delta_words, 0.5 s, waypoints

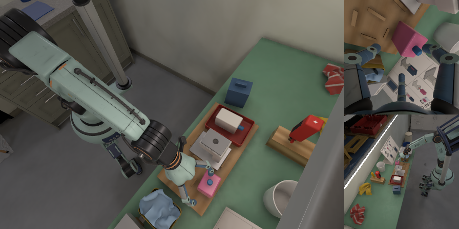R 3 588 68, 38 88 -27, 72 -47 -51, 99, tips 0 -58 147, 50 29 146, -50 29 146. Base. Camera 722, -11 87 48, 99 12 0

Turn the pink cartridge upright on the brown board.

R right 14 away 24 tipaway 0 open 1t500501500i500500500m500500500 B500500500
